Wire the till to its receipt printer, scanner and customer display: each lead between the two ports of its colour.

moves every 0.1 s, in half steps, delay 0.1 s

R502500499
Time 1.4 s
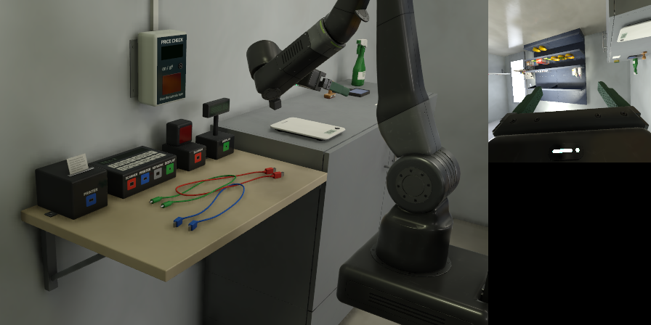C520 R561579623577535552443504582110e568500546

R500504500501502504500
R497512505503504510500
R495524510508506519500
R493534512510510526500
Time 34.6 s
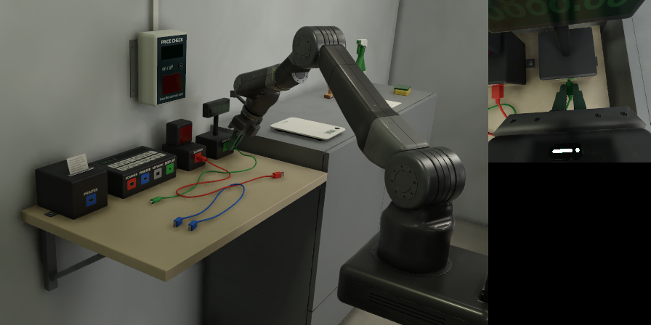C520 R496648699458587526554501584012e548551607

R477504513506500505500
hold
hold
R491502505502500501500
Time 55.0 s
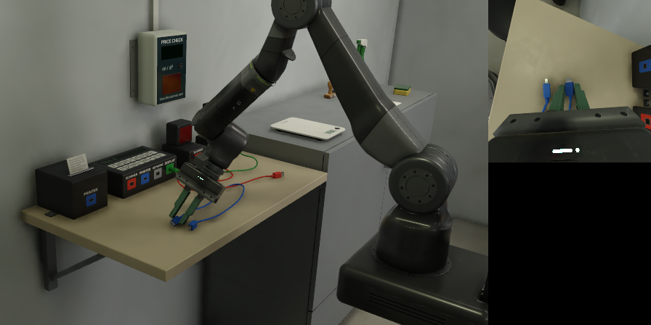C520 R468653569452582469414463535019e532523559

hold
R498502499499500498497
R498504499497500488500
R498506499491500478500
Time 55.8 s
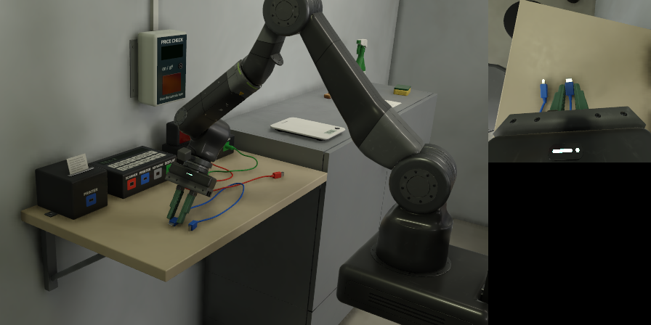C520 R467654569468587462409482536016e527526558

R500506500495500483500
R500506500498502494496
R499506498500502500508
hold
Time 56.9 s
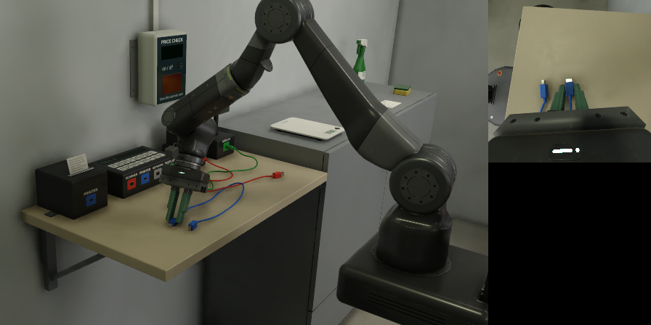C520 R467655569482588457407500537017e524529559

R499464504501518502500
R499464511501526502500
R496468516500534500500
R494470521500538500500
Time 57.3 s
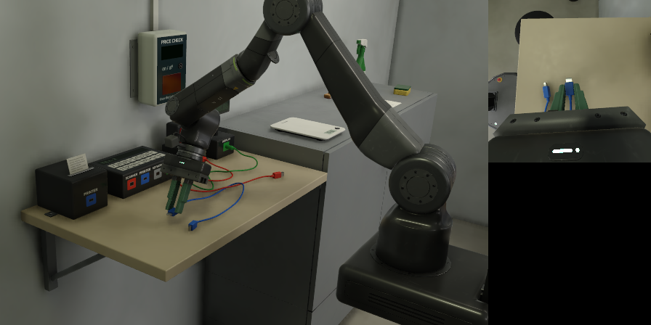C520 R466648570478588459411499546016e529524557

R495474525500536500500
R494480529500536500500
R493486531500538500500
R493490533500538500500
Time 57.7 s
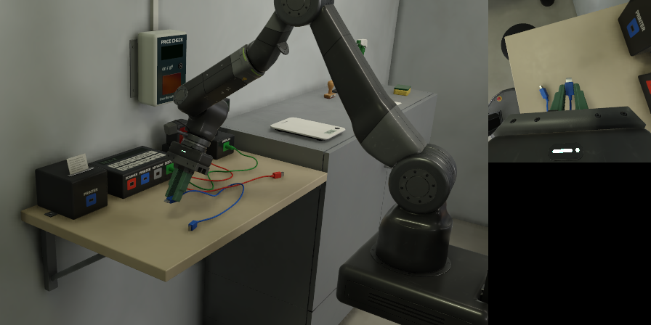C520 R465642576466588467430500571016e534520557

R494492535500536500500
R492496538500536500500
R492498538500538500500
R494498535500538500500
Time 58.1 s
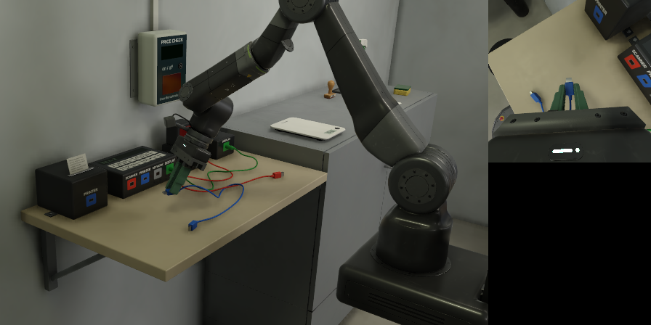C520 R463641584459588478453500588016e536519557

R494498535500536500500
R494500535500536500500
R492500536502538501500
R492502536502538501500
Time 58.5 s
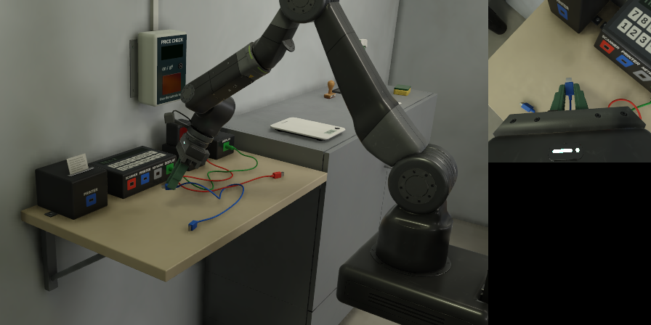C520 R461641592454588490479501598016e536519558

R491504534500536500500
R489506534500538500500
R487506533500538500500
R486508531500538500500
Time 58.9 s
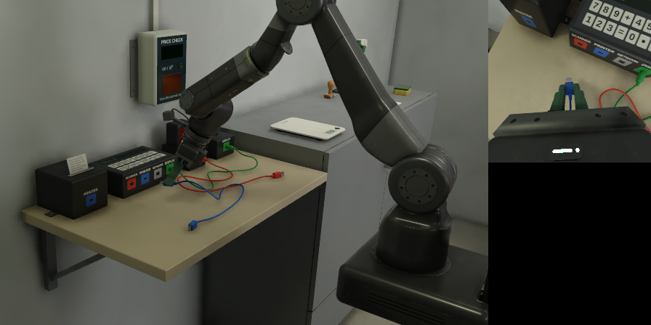C520 R459642600453588504508500600016e534520557

R486510531500538500500
R485512527500536500500
R485514525501536502500
R484516524501530502500
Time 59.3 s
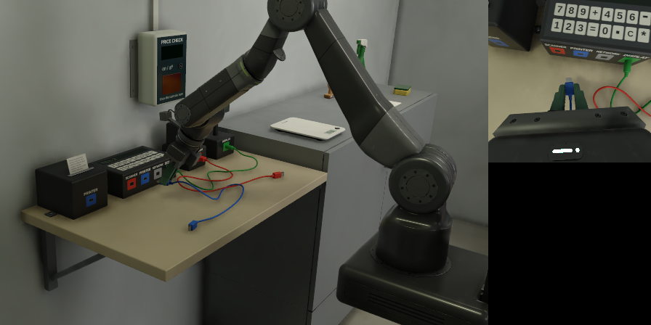C520 R456644606456589515533500595016e529524557

R483516520500524500500
R487512512500516500500
R493508506500508500500
R499502502501504502500
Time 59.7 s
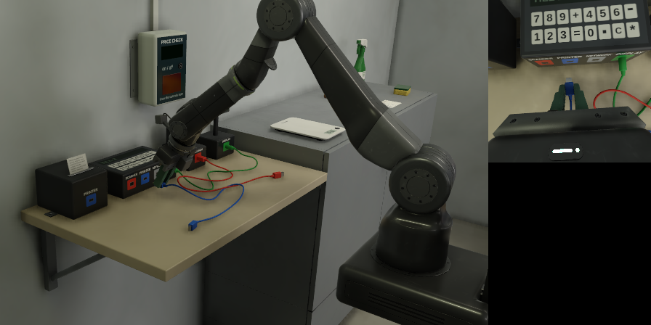C520 R452648611460589524551500586016e525528558

hold
R502498499
hold
hold
hold
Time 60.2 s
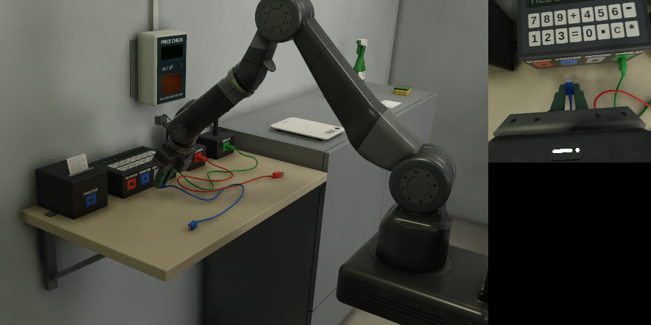C520 R451648612460588525554500584016e524529558

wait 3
R492494509499500498500
R484490515
R480492516
R481496514
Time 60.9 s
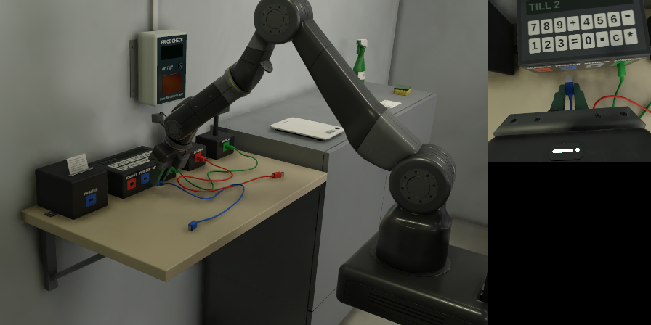C520 R450647614461589525554500584016e524530559

R486498510
R490498507
R491498505
R493500504
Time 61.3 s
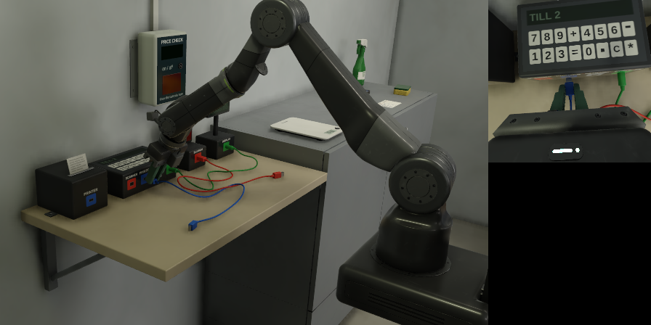C520 R446647616461589525554500584016e522532560

R493500506501500502500
R490500507
R491502505
hold
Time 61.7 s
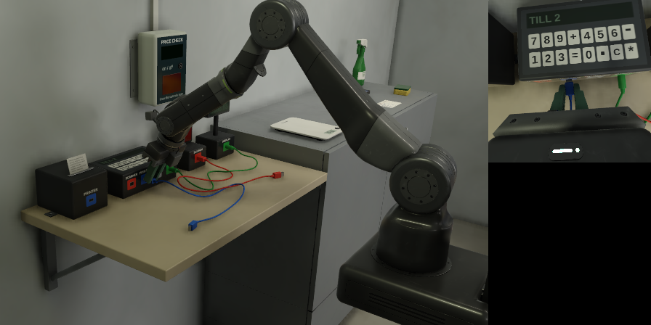C520 R445647617461589525554500584016e521533560

hold
R490502507
R484502509501500504500
R481504512
R481504512503500503500
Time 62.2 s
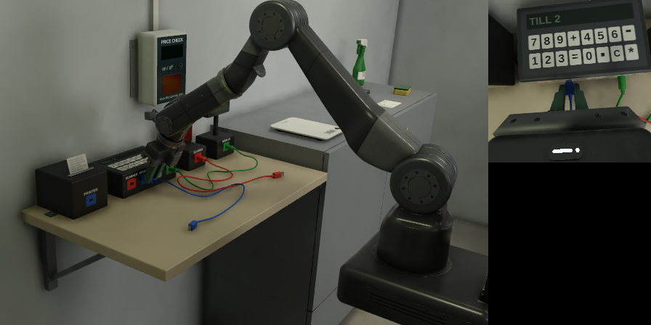C520 R444647618461589525554500584016e521534561

hold
R482504510
hold
hold
R491502505501498504500
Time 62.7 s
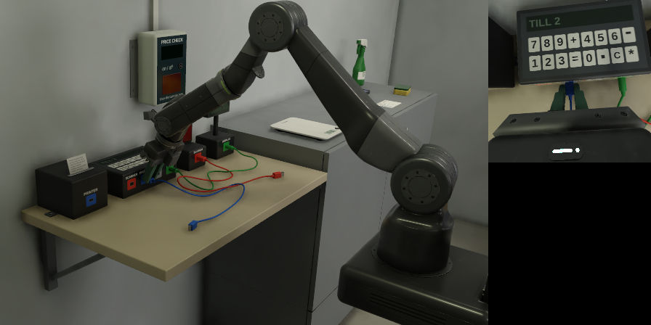C520 R443647618461589525554500584016e520535561

R496500501500498500500
R500500500
R504498499
hold
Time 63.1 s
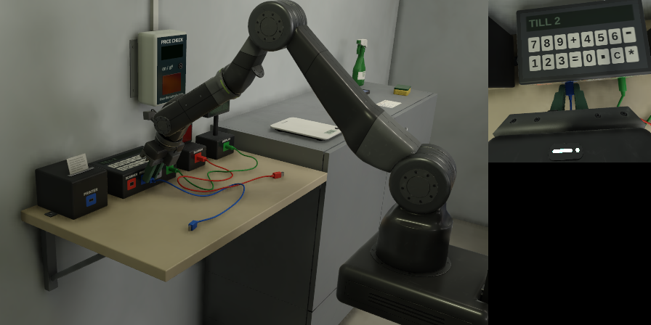C520 R444647618461589525554500584016e521534561

hold
R503498497500500500512
hold
hold
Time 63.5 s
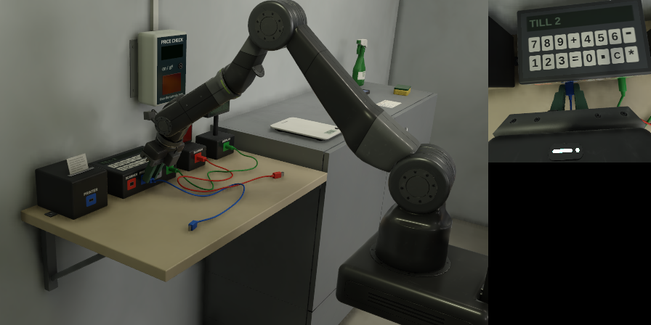C520 R444647618461589525554500584016e521534561

hold
hold
R502498499
hold
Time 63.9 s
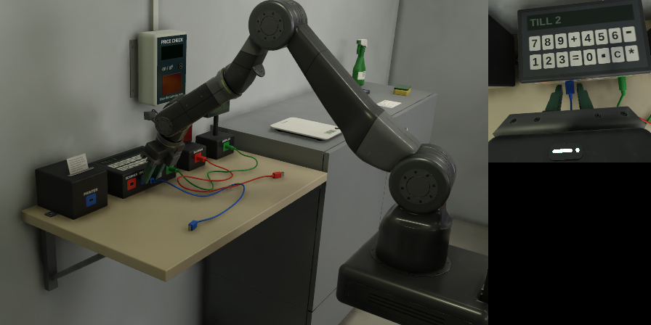C520 R444647617461589525554500584028e521533560

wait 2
R509486495
R516474489
R520468484500496500500
R523470481502488499491
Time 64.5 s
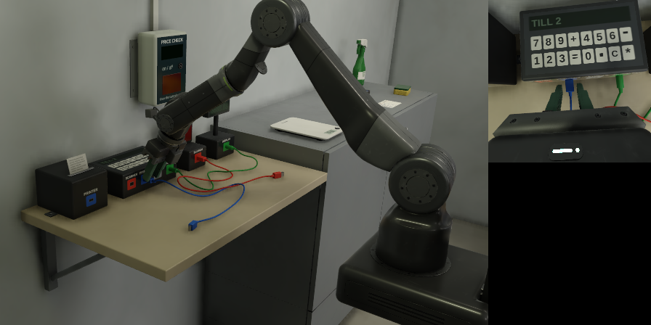C520 R445645616461589525554500584028e523531559

R525474478506478498500
R526478474507470496500
R526482469507466496500
R526486467508466498500
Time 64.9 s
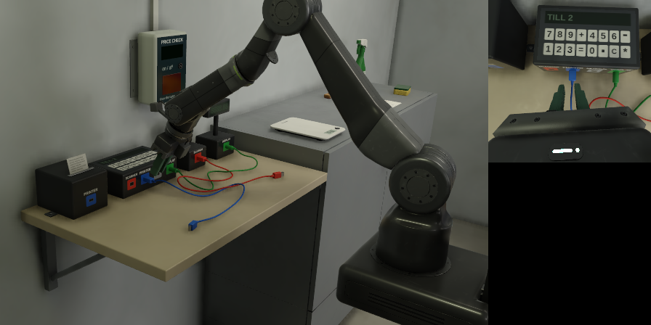C520 R450639612459588522540496592019e528525557

R525492465508466498500
R527496463508464498500
R527498463508464500500
R525502463508464500500
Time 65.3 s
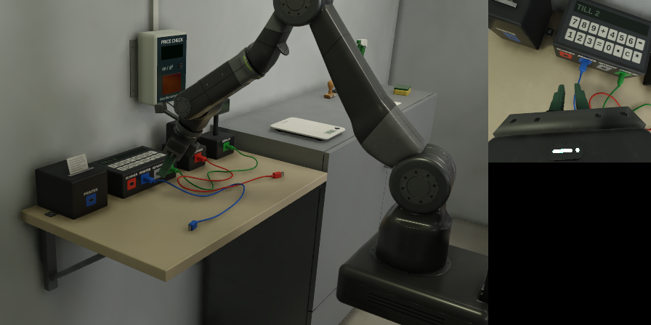C520 R456637604455588516514490598019e533519554

R525500463508464500500
R525500463509464502500
R527500463509464502500
R525500463509464502500
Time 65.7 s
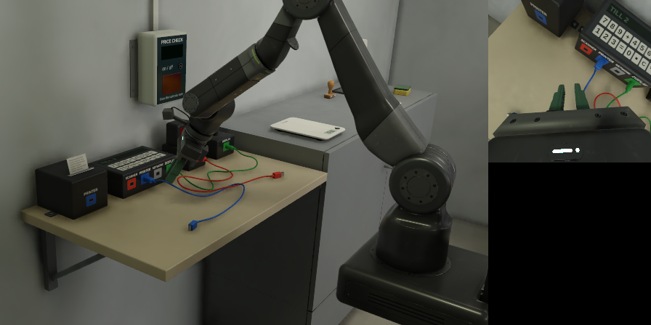C520 R461638596452587509487483598019e537516552

R525502463507464502500
R527500463507464504500
R527500463507464504500
R525500463507464504500
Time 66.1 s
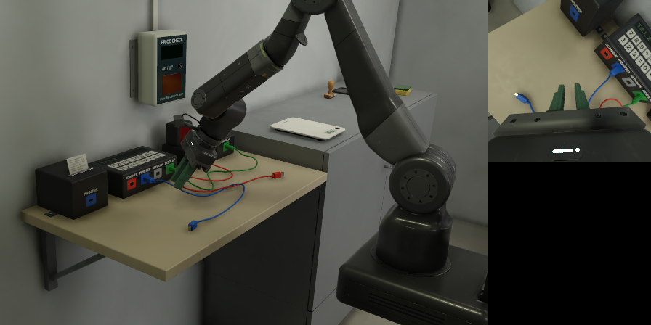C520 R465638589449586502465478591019e541513552

R525500463507464504500
R526500461507464504500
R526502461506464507500
R527504463506464507500
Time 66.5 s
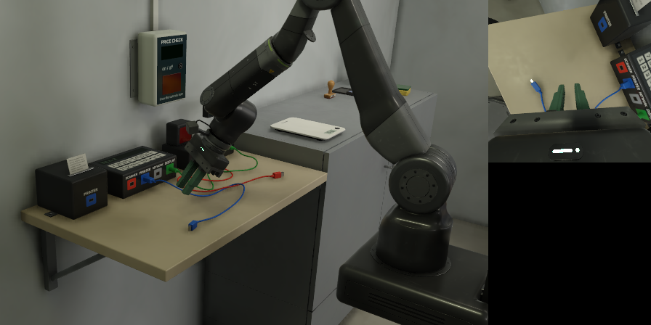C520 R471638579447585492440470574019e544511551

R527504463506464507500
R527506463504464507500
R527510463504464507500
R523514466504466507500
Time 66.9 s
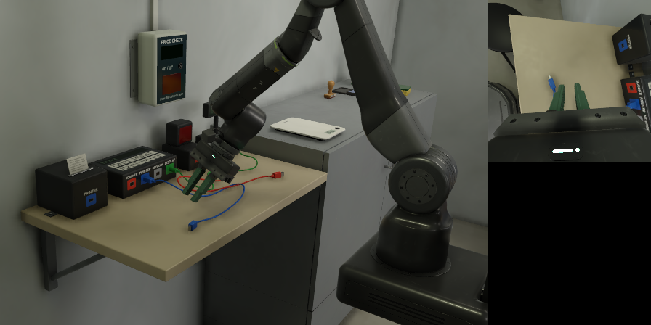C520 R476640571447582481424464554019e546511552

R521522471502470508500
R518526476502476506500
R511522486501486502500
R505514494501492502500
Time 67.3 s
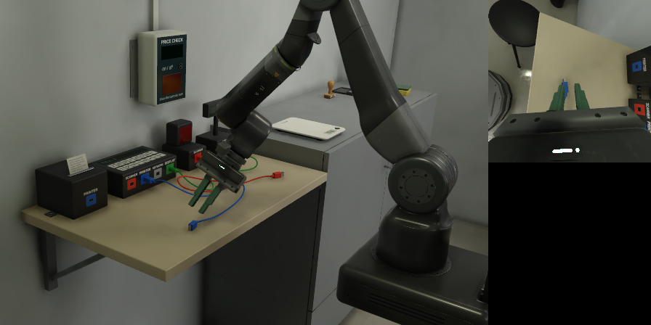C520 R481644565448580471416459535019e543513555

hold
R504502499
hold
hold
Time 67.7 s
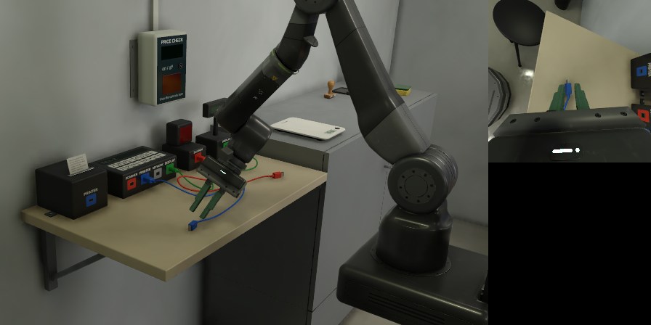C520 R481647564448580469415458532019e542514556

R500498500
hold
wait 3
R502518499
R501536498500502500500
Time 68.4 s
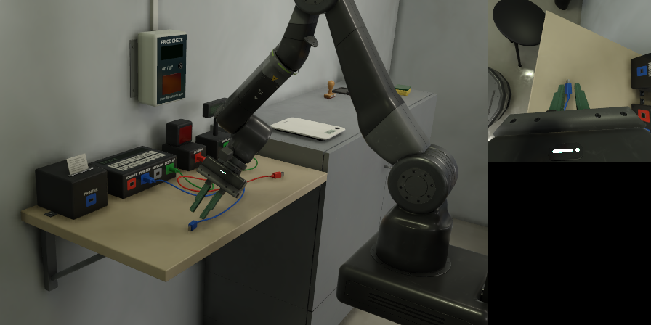C520 R481647564448580469415458532019e542514556

R499532498
R499516498
R498506501
R492506502
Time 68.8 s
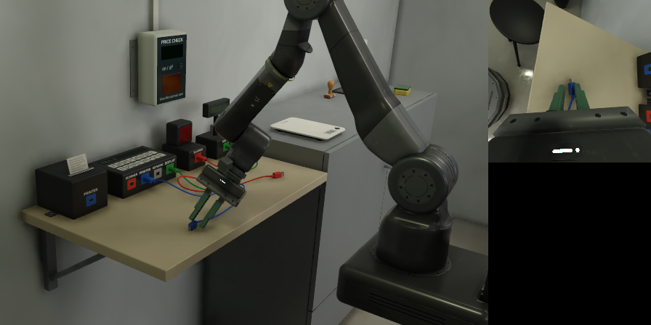C520 R481652564448580469416458533019e538518559

R488506503
R490508503
R492508502
R496508501
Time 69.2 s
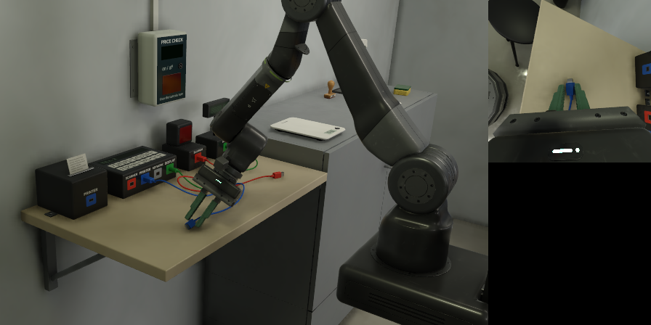C520 R478652565448580470416457533020e537519559

R496504501498500492500
R494504502496500487500
R494504502497500490497
hold
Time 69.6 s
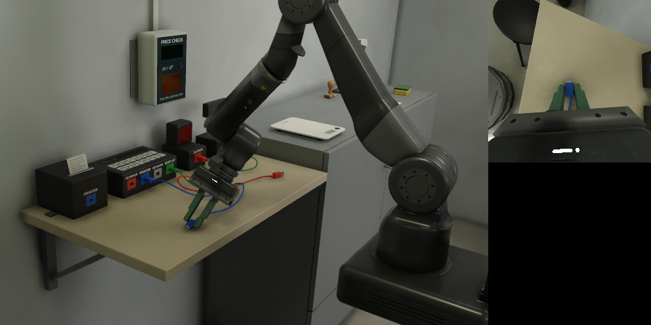C520 R478653565453582467413464534019e535520558

R498502499500500500508
R498502499501500502508
R499502498498500494508
R498504499493502483500
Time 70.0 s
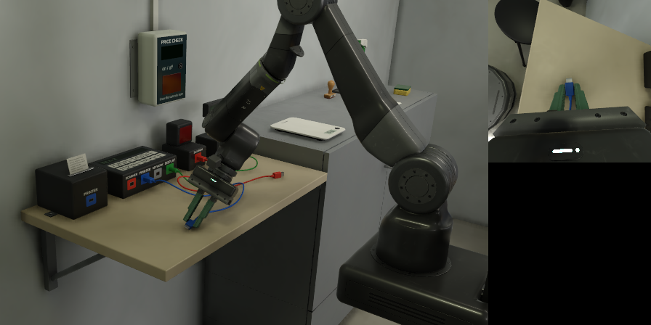C520 R477654565454583467413465534017e535520558

R498506499490500474500
R498506499489500470500
R498506501489500470500
R498506501490500472500
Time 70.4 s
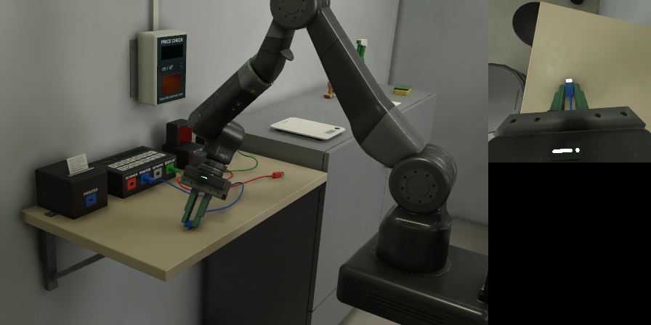C520 R477654565471587460408486536017e531522557

R500506500493500477500
hold
hold
hold
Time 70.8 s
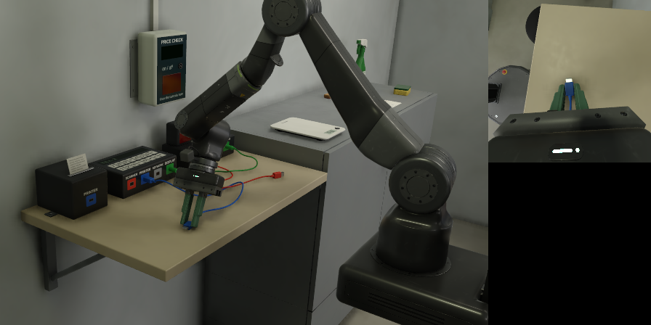C520 R476655566483588456407500536017e528526558

R502488499500500500490
R499474498500502500500
R496462499500510500500
R494460500500516500500
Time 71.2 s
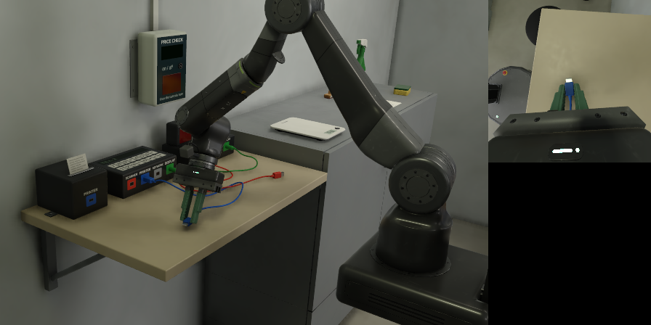C520 R476652565482588456407500538016e529524557

R487462500500526500500
R479466498500534500500
R472470498500536500500
R466476498500538500500
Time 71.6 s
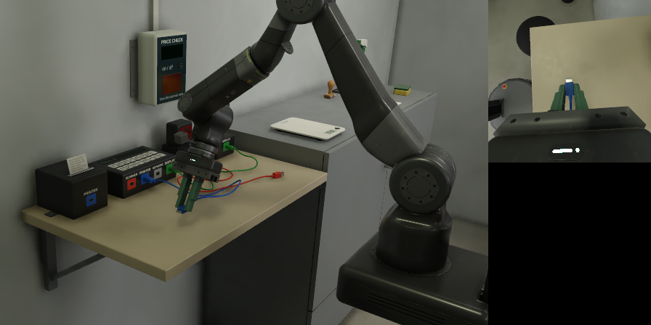C520 R472644565474588461418500557016e534519554

R462484497500538500500
R462490497501538502500
R460494497501538502500
R460496497500538500500
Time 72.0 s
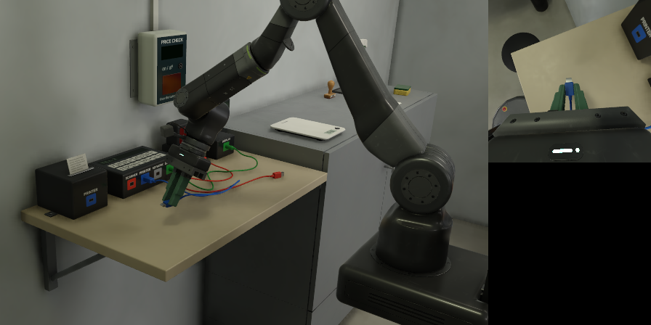C520 R463641565463588470437500578016e535517550

R460498497500536500500
R462498499501536502500
R462500499501538502500
R462500499500538500500
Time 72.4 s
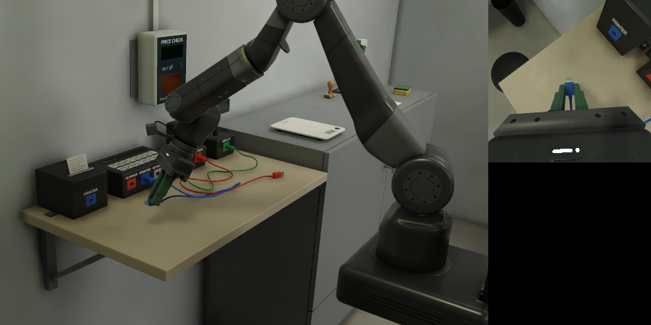C520 R455641565457588480459500591016e533517546

R462498497500538500500
R462498499500538500500
R463500501501538502500
R463502501501538502500
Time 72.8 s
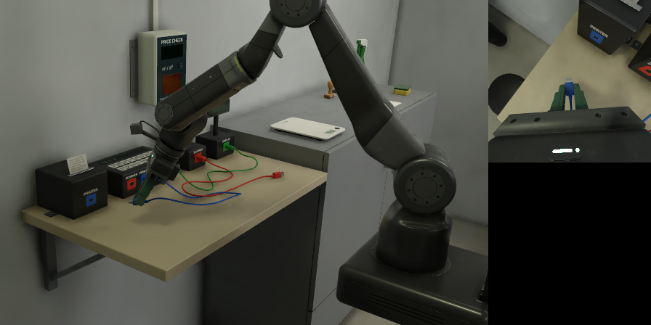C520 R445641565453588495490500599016e529519541

R463504503500538500500
R464506506500538500500
R465508508501538502500
R467510510501538502500
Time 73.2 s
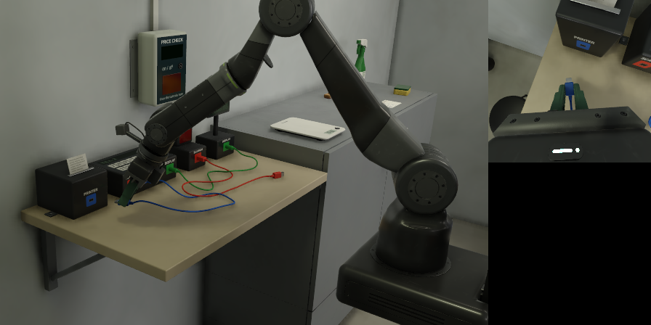C520 R437642566454588509518500598016e524523536

R468514512500538500500
R469516514500536500500
R473518514501530502500
R477516515501524502500
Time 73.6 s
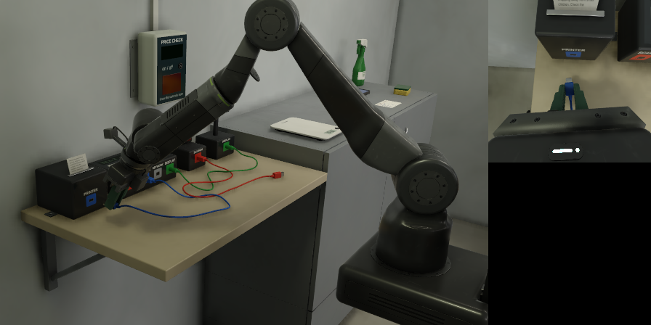C520 R429646568458588521544499590016e517530534

R483512513500516500500
R490508507498508501500
hold
R502498501501502502500
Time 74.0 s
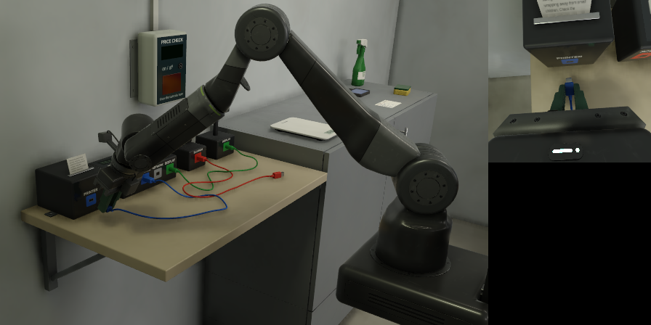C520 R426649571460588525553500585016e513535535

hold
R502498501500500500500
hold
hold
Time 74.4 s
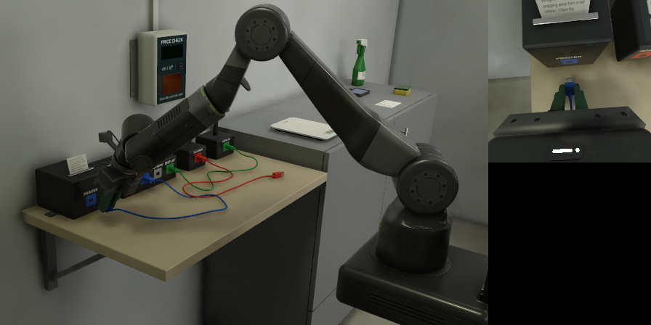C520 R426649571460588525554500584016e513535535

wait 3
R494492508
R484488517
R481492520
R482496516
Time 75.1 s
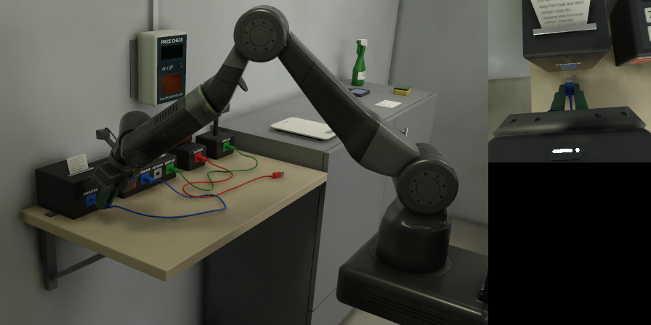C520 R423648573460588525553500585016e513536535

R486496510
R490496507
R493498506
R493500506
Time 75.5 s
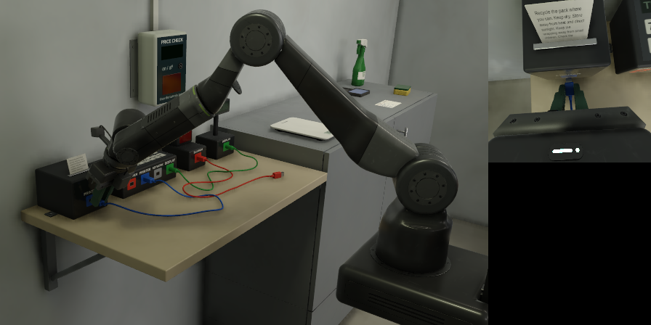C520 R420647575460588525553500585016e511538537

R492500507
R492500507501500502500
hold
hold
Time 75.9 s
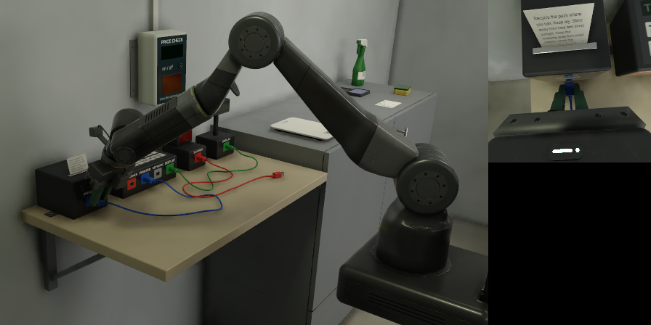C520 R419647576460588525554500584016e510539537

R495500504
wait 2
R492500507
R486500508
R483502511503500503500
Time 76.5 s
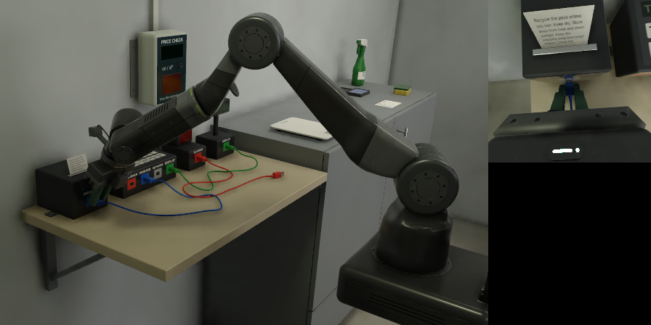C520 R418647576460588525554500584016e510539537

R481504512504500505500
hold
hold
R493502504501498502500
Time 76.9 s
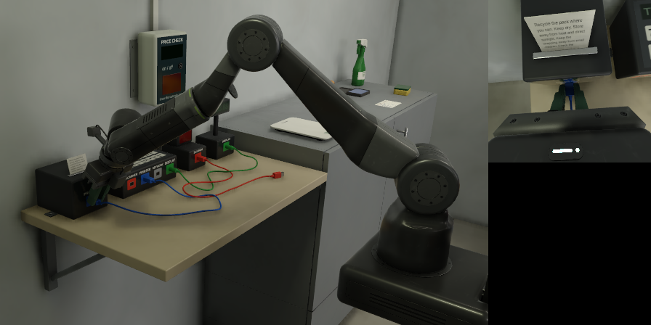C520 R417648577460588526554499584016e509541538

R498500501498498501500
R502500499
R504498499
R504498499
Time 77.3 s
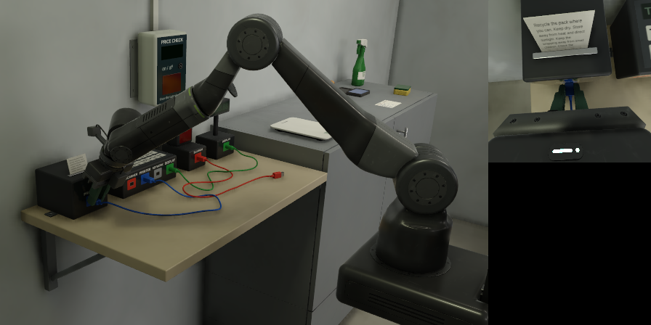C520 R417647577460588525554500584016e510540538

R504498499500500500500
hold
hold
R504498499500500500512
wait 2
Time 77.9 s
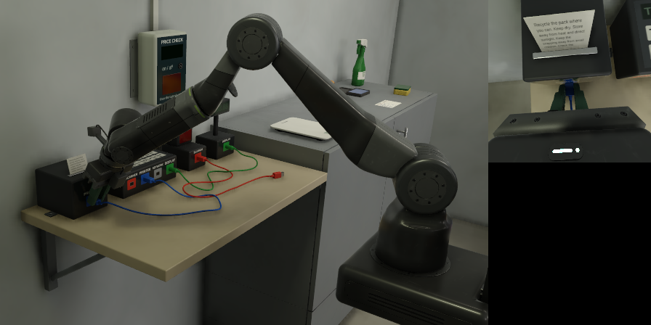C520 R417648577460588526554500584016e510540537

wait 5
R502498501
hold
hold
hold
R513482496
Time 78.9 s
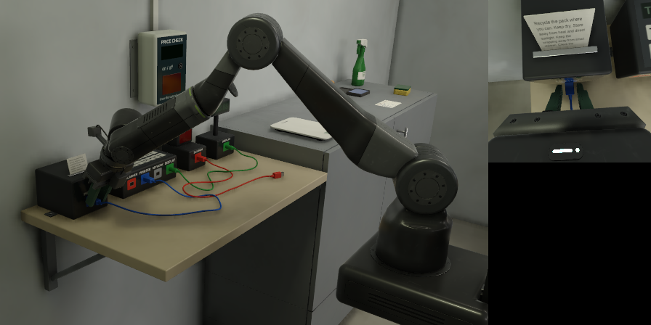C520 R418648577460588525554500584028e510540537

R527464494
R546452501500504500500
R561454515501512498491
R569468536503522497500
